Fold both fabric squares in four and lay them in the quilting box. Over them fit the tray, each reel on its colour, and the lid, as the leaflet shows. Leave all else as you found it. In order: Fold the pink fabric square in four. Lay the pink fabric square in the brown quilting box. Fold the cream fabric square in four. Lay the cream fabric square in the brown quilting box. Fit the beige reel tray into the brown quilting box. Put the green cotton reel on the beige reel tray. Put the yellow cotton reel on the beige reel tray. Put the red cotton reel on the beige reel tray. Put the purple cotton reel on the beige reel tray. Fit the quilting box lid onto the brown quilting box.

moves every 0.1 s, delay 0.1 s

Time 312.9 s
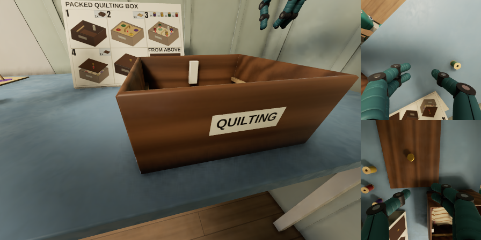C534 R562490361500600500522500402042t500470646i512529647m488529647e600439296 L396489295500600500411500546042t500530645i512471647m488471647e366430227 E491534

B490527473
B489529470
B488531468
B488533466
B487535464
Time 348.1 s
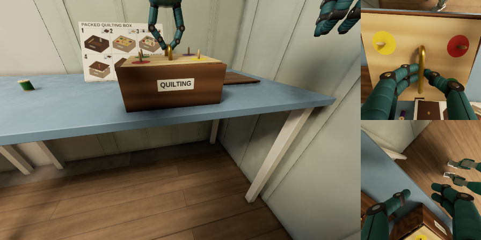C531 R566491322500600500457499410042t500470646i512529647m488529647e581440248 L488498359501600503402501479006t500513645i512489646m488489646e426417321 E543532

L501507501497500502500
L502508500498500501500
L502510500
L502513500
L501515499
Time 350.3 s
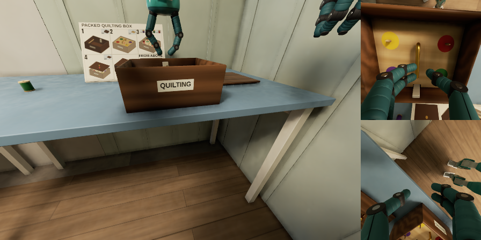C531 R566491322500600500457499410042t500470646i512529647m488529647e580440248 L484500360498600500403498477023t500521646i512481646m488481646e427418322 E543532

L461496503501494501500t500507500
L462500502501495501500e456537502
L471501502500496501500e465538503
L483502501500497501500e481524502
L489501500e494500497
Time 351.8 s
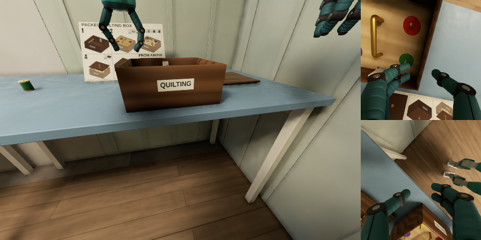C531 R566491322500600499457499410042t500470646i512529647m488529647e580440248 L452498363497600502408498461043t500531645i512470647m488470647e405418312 E543532

L440500505502491501500
L438499506502491501500
L438500505501491501500
L438500505501490502500
L438500505502490502500e491500490
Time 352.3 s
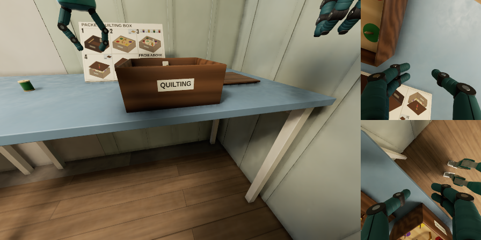C531 R566491322500600500457499410042t500470646i512529647m488529647e581440248 L424498365495600504415498448043t500531645i512470647m488470647e402410299 E543532

L439500505502491502500
L438500505502491502500
L438500505501491502500
L439500506501491501500
L440501506502491501500
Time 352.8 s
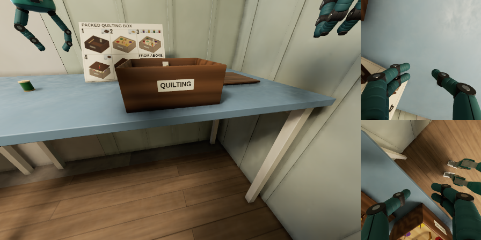C531 R566491322500600500457499410042t500470646i512529647m488529647e581440248 L387498368492600506427498432043t500531645i512470647m488470647e398412296 E543532

L439501505502491502500
L439499505502491502500
L440499505502491502500
L441501506502491502500
L448506505501491502500
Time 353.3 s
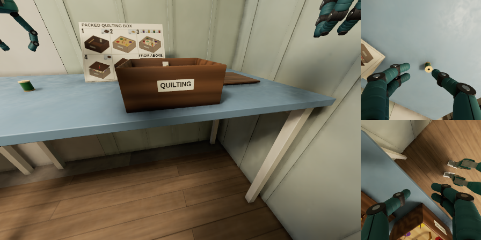C531 R566491322500600500457500410042t500470646i512529647m488529647e581440248 L354498371489599507439499421043t500531645i512470647m488470647e394421302 E543532

L458511504501493502500
L474521503
L489529502501499501500
L497529501
L499523500
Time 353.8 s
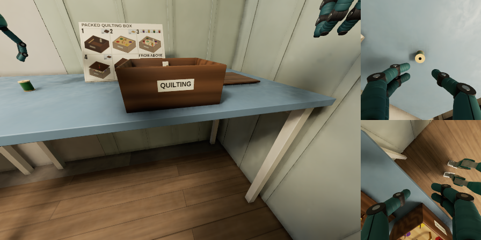C531 R566491322500600500457500410042t500470646i512529647m488529647e581440248 L339509373488599508446500416043t500531645i512470647m488470647e392435312 E543532

L500516500
L500510500
hold
L500501500
hold
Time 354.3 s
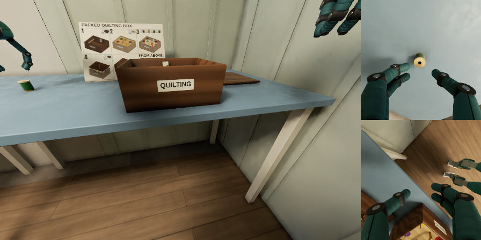C531 R566491322500600500457499410042t500470646i512529647m488529647e580440248 L338515373487599508446500416043t500531645i512470647m488470647e393437314 E543532

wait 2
L500510500
L500519501
L500523501
L499522501
L499520500
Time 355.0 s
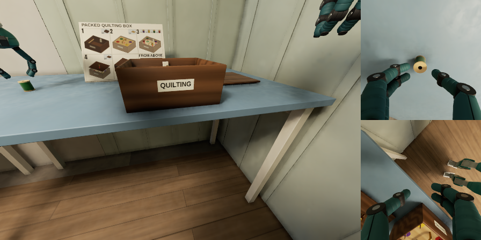C531 R566491322500600500457499410042t500470646i512529647m488529647e580440248 L338523373487599508446500416043t500531645i512470647m488470647e394440316 E543532

L500517500
L500512500
L500508500
L499504501
hold
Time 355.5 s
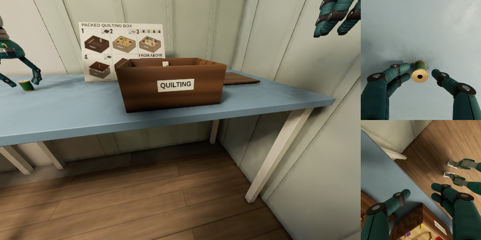C531 R566491322500600500457499410042t500470646i512529647m488529647e580440248 L338530373487599508446500416043t500531645i512470647m488470647e395445319 E543532

L500500500
hold
hold
Lt500491500i500507500m500507500
hold
Lt500491500i500507500m500507500
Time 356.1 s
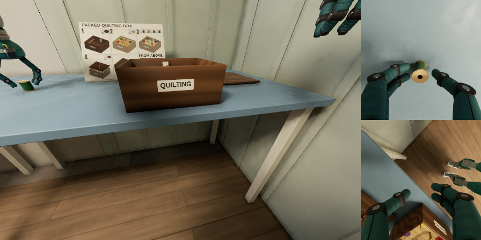C531 R566491322500600500457499410042t500470646i512529647m488529647e580440248 L338530373487599508446500416041t500530645i512471647m488471647e395445319 E543532

Lt500492500i500506500m500506500
Lt500495500
Lt500493500m500505500
Lt500492499m500508499
Lt500490499m500509499
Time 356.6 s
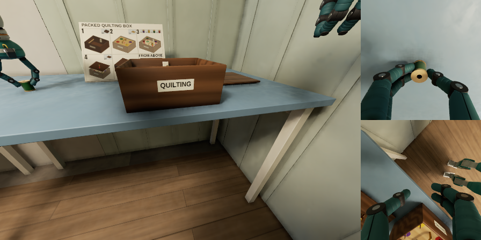C531 R566491322500600500457499410042t500470646i512529647m488529647e580440248 L338530373487599508446500416024t500519646i512479647m488477647e395445319 E543532

Lt500489497i500502500m500510498
Lt500489496i500503500m500511497
Lt500489495i500505500
hold
L500497500
